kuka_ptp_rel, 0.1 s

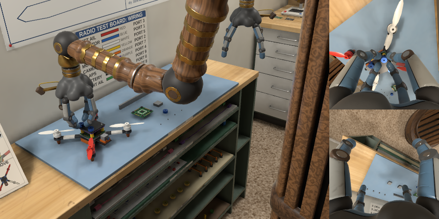R joints 71 46 -89 105 47 -101 -60, 602 -353 1061, 0 0 -100, 0 100 0, 195, tips 0 -110 179, 109 0 179, 0 109 179, -109 0 179. L joints -12 17 37 90 -10 -103 -172, 619 408 959, 0 0 -100, 82 57 0, 28, tips 0 23 179, 24 0 178, 0 -24 179, -24 0 179. Torso joints 632. Base. Camera -449 736 1598, 73 -47 -49, -55 -83 -3

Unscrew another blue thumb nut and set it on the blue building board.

L: PTP_REL {A1 0.06, A2 -0.07, A3 0.02, A4 -0.04, A5 0.04, A6 0.09, A7 -0.06}
L: GRIP(19.9)
L: SET_thumb({thumb_x 0.0, thumb_y -1.8, thumb_z 0.0})
L: SET_index({index_x -1.4, index_y 0.0, index_z 0.2})
L: SET_middle({middle_x 0.0, middle_y 1.2, middle_z 0.1})
L: SET_ring({ring_x 1.2, ring_y 0.0, ring_z 0.1})
